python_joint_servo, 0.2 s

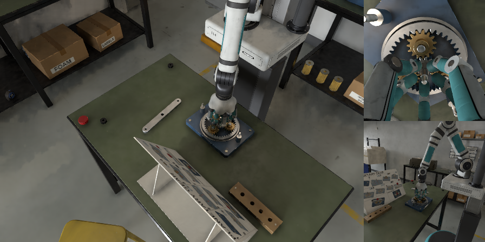R joints -32 28 137 0 16 -58, 354 185 925, 0 0 -100, 1 100 0, 24, tips 0 -20 146, 19 -6 146, 12 16 146, -12 16 146, -19 -6 146. Torso joints 795. Base. Camera 901 598 1839, -38 -45 -81, -74 67 -3
arm.servo_j([-0.559, 0.486, 2.384, 0.000, 0.271, -1.006])
arm.gripper.move(0.024)
arm.move_thumb(0.000, -0.020, 0.146)
arm.move_index(0.019, -0.006, 0.146)
arm.move_middle(0.012, 0.016, 0.146)
arm.move_ring(-0.012, 0.016, 0.146)
arm.move_little(-0.019, -0.006, 0.146)
torso.move(0.795)
base.move(0.000, 0.000, 0.000)

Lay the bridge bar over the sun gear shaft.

arm.servo_j([-0.558, 0.484, 2.384, 0.000, 0.273, -1.007])
arm.gripper.move(0.027)
arm.move_thumb(0.000, -0.022, 0.146)
arm.move_index(0.021, -0.006, 0.146)
arm.move_middle(0.013, 0.017, 0.146)
arm.move_ring(-0.013, 0.018, 0.146)
arm.move_little(-0.021, -0.007, 0.146)
